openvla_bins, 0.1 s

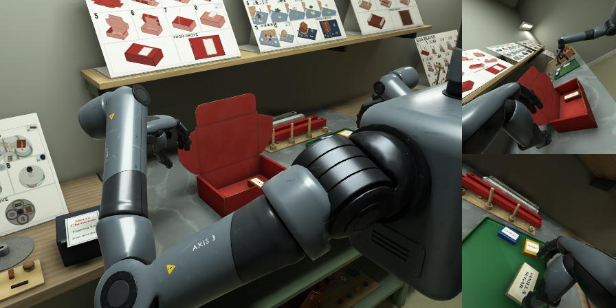R 497 -93 1269, 5 91 42, -27 -39 88, 79, tips 17 -1 124, 28 94 125, 6 95 125, -13 40 67. L -132 -1 850, 23 71 67, -48 68 -56, 45, tips 17 -16 124, 26 -78 125, 6 -78 125, -13 -40 67. Base. Camera 555, -5 -90 -42

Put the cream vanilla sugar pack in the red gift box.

128 130 128 128 128 128 244 128 128 128 129 130 128 128 128 128 128 128 128 128 128 128 128 128 128 121 128 128 128 128 128 128 128 128 128 128 128 128 128 128 128
